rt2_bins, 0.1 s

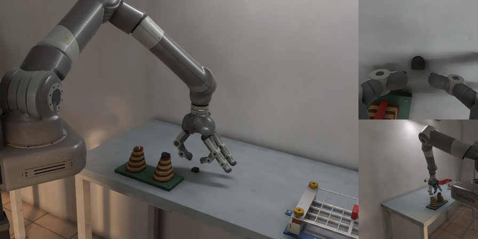R 590 37 44, -1 0 -100, 52 -85 0, 28, tips 0 -27 158, 30 122 159, 0 25 161, -30 124 157. Base. Camera -145 -922 638, 53 77 -35, 83 -55 5

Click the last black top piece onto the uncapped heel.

0 128 128 126 128 128 128 207 128 128 128 128 128 128 128 128 128 128 128 128 128 128 128
